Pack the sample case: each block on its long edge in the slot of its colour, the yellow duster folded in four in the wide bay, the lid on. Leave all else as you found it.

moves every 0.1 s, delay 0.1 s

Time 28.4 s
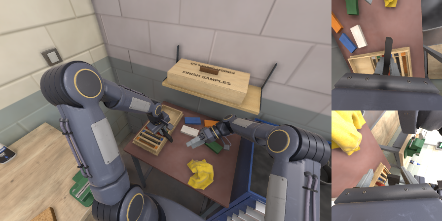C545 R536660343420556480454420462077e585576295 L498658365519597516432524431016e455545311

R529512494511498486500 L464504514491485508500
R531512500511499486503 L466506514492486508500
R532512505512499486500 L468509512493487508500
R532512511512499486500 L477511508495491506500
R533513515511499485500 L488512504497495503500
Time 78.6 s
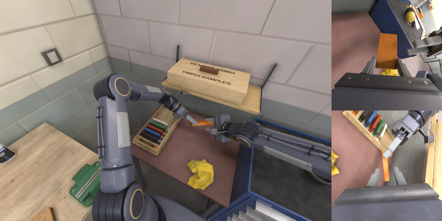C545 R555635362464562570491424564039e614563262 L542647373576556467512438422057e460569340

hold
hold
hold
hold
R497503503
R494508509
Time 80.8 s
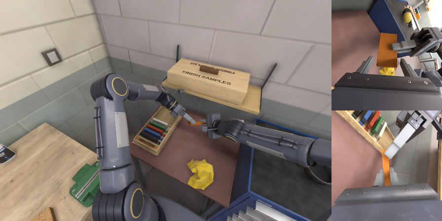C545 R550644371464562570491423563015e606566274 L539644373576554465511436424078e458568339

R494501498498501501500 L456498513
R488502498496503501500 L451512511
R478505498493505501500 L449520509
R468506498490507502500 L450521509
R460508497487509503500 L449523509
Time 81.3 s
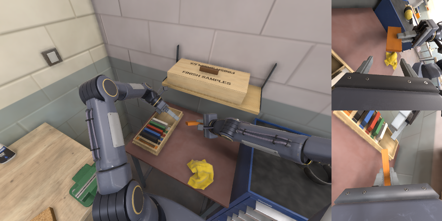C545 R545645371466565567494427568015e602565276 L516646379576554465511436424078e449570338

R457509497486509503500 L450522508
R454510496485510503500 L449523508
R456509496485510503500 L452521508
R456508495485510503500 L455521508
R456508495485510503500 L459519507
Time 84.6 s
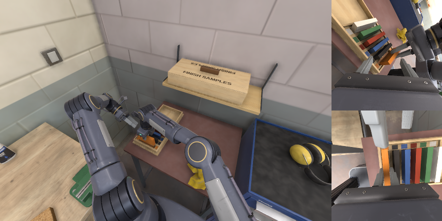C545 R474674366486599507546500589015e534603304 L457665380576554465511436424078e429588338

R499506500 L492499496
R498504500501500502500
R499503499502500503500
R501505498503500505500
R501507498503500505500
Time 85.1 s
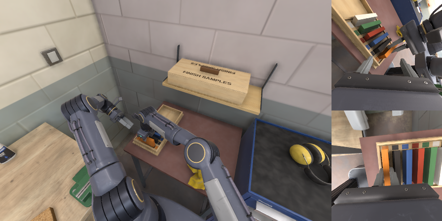C545 R473678366484598508547500589015e535604304 L452665379576554465511436424078e427589337

R501508498503500505500
R501508498502500504500
R501508498502500503500
R501505497501500502500
hold
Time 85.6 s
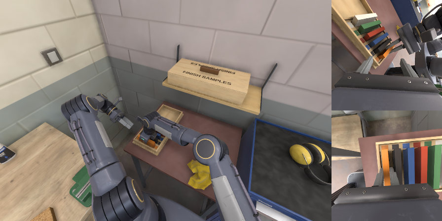C545 R474682366477596512547500588015e542603306 L452665379576554465511436424078e427589337

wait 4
R501501499
hold
hold
R501499499
hold
hold
hold
R500499498500500500510
R500499498500500500507
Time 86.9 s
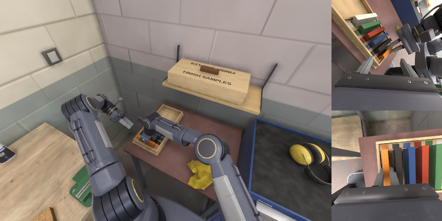C545 R474683366476596512547500588015e542602306 L452665379576554465511436424078e427589337

hold
hold
hold
hold
R501497499
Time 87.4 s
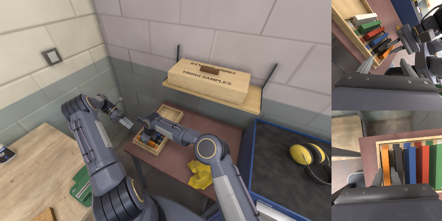C545 R474683365476596512547500588022e542602306 L452665379576554465511436424078e427589337

R501493499
R501485499
R500472498
R504463495500502500510
R514465486499505499500
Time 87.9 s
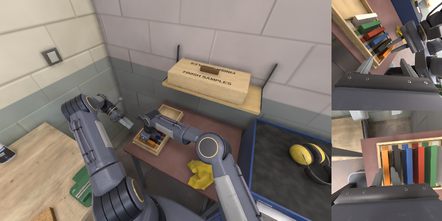C545 R474677366476596512547500588022e543599305 L452665379576554465511436424078e427589337

R525475477498509498500
R533491469497513497500
R538503465496515497500
R540507463495516497500e528475489
R539508463495516497500e525478489
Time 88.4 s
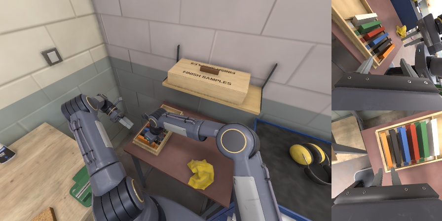C545 R488667354482598513562501578022e555580301 L452665379576554465511436424078e427589337

R539508463495516497500
R540508462495516497500
R539508463495516497500
R539508463496516496500
R540507462496516496500
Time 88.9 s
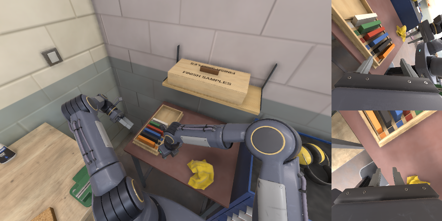C545 R509672335490599508582503557032e567568294 L452665379576554465511436424078e426589337

R539507462495515497500
R539507463495515497500
R536509465496515497500e512491488
R532513469496513497500
R523516478497509498500
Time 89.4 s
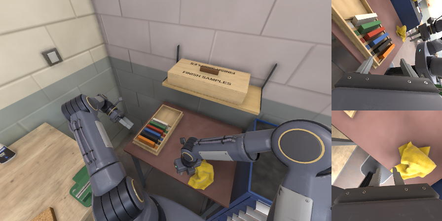C545 R529677316498600503595501530032e574559285 L451665379576554465511436424078e426589337

R512515488
R504512494
hold
R500501499
hold
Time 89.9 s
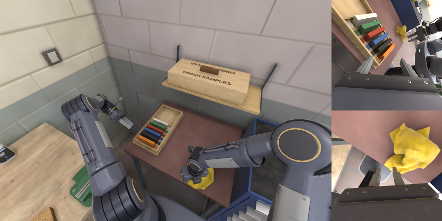C545 R536683311500600500597500523032e574560286 L451665379576554465511436424078e426589337

hold
hold
hold
R500499500
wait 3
R500504499500500499500
R500509499501500498500
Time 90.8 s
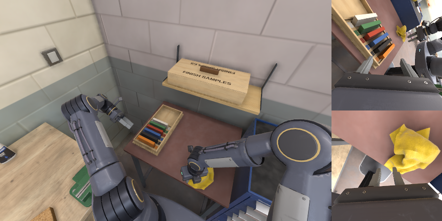C545 R535683311500600500597500523032e574560286 L451665379576554465511436424078e426589337

R500516499501500497500
R500521499501500497500
R500522499501500497500
R501517499
R501512499
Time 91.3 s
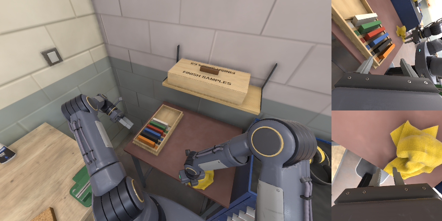C545 R535693311505600501597495523032e565565291 L451665379576554465511436424078e426589337

R501508499
R500504499
R500502499
hold
R500502499500501500468
hold
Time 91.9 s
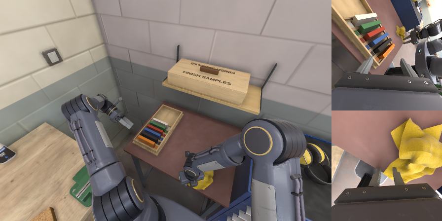C545 R535695311505600502597495523032e563567293 L451665379576554465511436424078e426589337

R500502499500500500500
hold
hold
hold
hold
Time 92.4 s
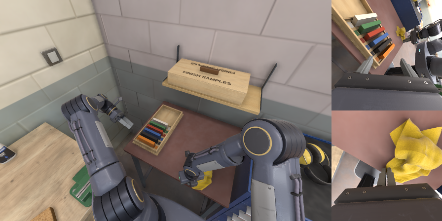C545 R535695312506600502597494522001e563567293 L451665379576554465511436424078e426589337

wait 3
R500499498 L505496497502501499478
R500494498 L510491494503502498500
R500485498 L518483491506504497500
R500475499 L525477488509506496500
R501465501500498500500 L532472485511507495500
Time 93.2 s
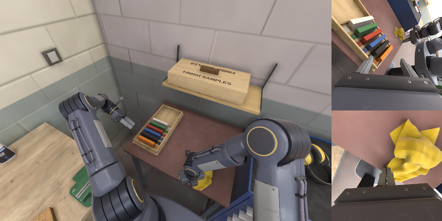C545 R535692311505600501597495522001e564565291 L456661377577554465507439421078e427584335

R503458504500496500500 L536469483512508494500
R504454508499492501500 L538467483513508494500
R505453512499488501500 L538467483513508494500
R507454516499485501500 L537468483512509494500
R507455518499484501500 L537468483512509494500
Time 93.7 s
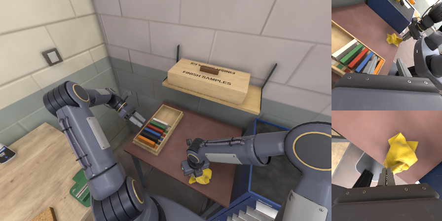C545 R537671315504600501594496533001e576555280 L474646370577554467490458410056e431567326

R508455519499483501500e520496487 L537467483513508493500
R508455519500482501500e517498489 L537467482513508493500
R508455519500482501500 L537467482513508494500
R508455520500482500500 L537467483512508494500
R508455519499482500500 L533471485511507494500
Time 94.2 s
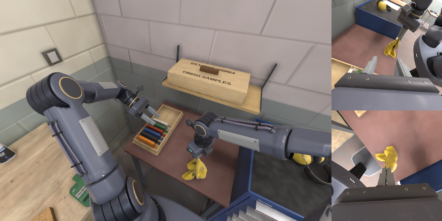C545 R540646326502600501579498561001e586552273 L494629362578554467472483406056e436555316

R508455519499482501500 L529475486510507495500
R508458518500483501500 L521482490507505497500
R507460517500484501500 L513488493504503498500
R506466514500487500500 L506493496502501498500
R504474511500490500500
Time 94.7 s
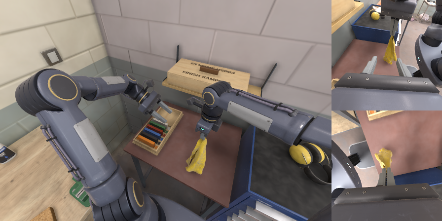C545 R544626335501600501559499581001e587552272 L507618357578554467462499408056e439550310

R503483507500493500500
R502489504500495500500
R502494501
hold
hold
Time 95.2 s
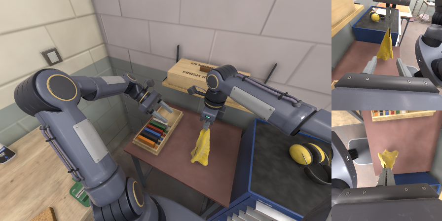C545 R545615340500600500546500589001e586553273 L508617356579553467462500408056e440549309

hold
hold
hold
R500499498 L501499498
hold
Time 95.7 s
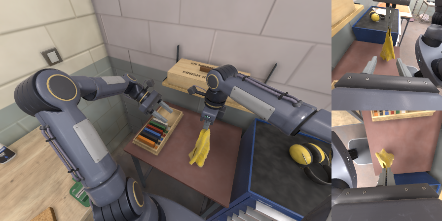C545 R546615340500600500546500589001e586553273 L507617356579553467462500408056e440549309

hold
hold
hold
hold
hold
